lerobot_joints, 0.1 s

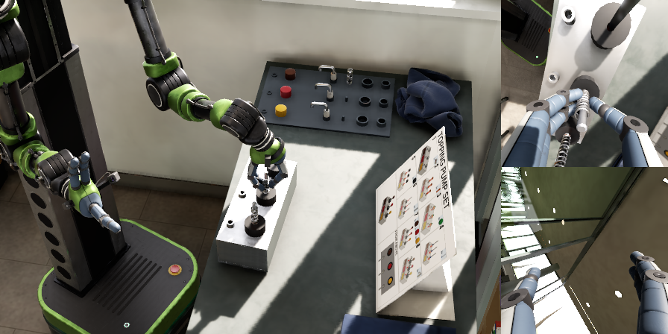R joints 21 -18 142 3 -30 -3, 491 -375 532, 68 -24 69, -65 24 72, 126, tips 0 -75 146, 12 74 147, -12 74 147. L joints -19 14 101 -28 -89 -136, 567 106 166, -3 -2 -100, 85 52 -4, 8, tips 0 14 145, 12 -11 146, -12 -12 147. Torso joints 695. Base. Camera 1275 -983 1551, -40 58 -71, 84 55 -3
{"right_j1.pos": 21.4, "right_j2.pos": -17.7, "right_j3.pos": 141.8, "right_j4.pos": 3.0, "right_j5.pos": -30.0, "right_j6.pos": -2.7, "right_grip.pos": 100, "right_thumb_x.pos": 0.0, "right_thumb_y.pos": -74.9, "right_thumb_z.pos": 145.6, "right_index_x.pos": 11.5, "right_index_y.pos": 73.7, "right_index_z.pos": 146.7, "right_middle_x.pos": -11.5, "right_middle_y.pos": 73.7, "right_middle_z.pos": 146.7, "left_j1.pos": -18.7, "left_j2.pos": 14.3, "left_j3.pos": 100.6, "left_j4.pos": -28.1, "left_j5.pos": -88.5, "left_j6.pos": -135.5, "left_grip.pos": 7, "left_thumb_x.pos": 0.0, "left_thumb_y.pos": 14.0, "left_thumb_z.pos": 144.7, "left_index_x.pos": 11.5, "left_index_y.pos": -11.3, "left_index_z.pos": 146.5, "left_middle_x.pos": -11.5, "left_middle_y.pos": -11.6, "left_middle_z.pos": 146.8, "t1.pos": 695.0, "forward.pos": 0.0, "left.pos": 0.0, "turn_left.pos": 0.0}

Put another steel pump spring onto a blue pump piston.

{"right_j1.pos": 21.4, "right_j2.pos": -17.7, "right_j3.pos": 141.8, "right_j4.pos": 3.0, "right_j5.pos": -30.0, "right_j6.pos": -2.7, "right_grip.pos": 100, "right_thumb_x.pos": 0.0, "right_thumb_y.pos": -74.8, "right_thumb_z.pos": 145.6, "right_index_x.pos": 11.5, "right_index_y.pos": 73.6, "right_index_z.pos": 146.8, "right_middle_x.pos": -11.5, "right_middle_y.pos": 73.6, "right_middle_z.pos": 146.8, "left_j1.pos": -18.7, "left_j2.pos": 14.3, "left_j3.pos": 100.6, "left_j4.pos": -28.1, "left_j5.pos": -88.5, "left_j6.pos": -135.5, "left_grip.pos": 0, "left_thumb_x.pos": 0.0, "left_thumb_y.pos": 8.6, "left_thumb_z.pos": 143.1, "left_index_x.pos": 11.5, "left_index_y.pos": -6.3, "left_index_z.pos": 144.6, "left_middle_x.pos": -11.5, "left_middle_y.pos": -4.8, "left_middle_z.pos": 144.4, "t1.pos": 695.0, "forward.pos": 0.0, "left.pos": 0.0, "turn_left.pos": 0.0}
